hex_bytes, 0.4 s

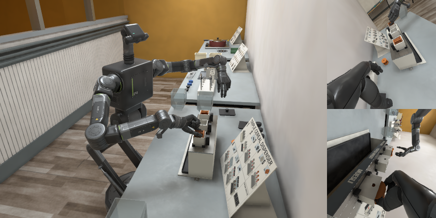R 160 615 1095, 83 51 -23, 28 -1 96, 7, tips 15 29 124, 16 58 126, 6 44 68, -10 42 61, -21 40 54. L 357 579 1558, -1 100 -2, -9 1 100, 79, tips 15 0 124, 23 -94 126, 6 -94 126, -9 -40 67, -22 -39 60. Base. Camera 831, -2 40 92, 100 4 0

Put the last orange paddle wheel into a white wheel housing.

7DD7FC7F6800800800C6C80178E8027F58857FF8017F48398017FF81E7FB7F283A8008008008008008002BB800800800800800800800800800800800800800800800800800800
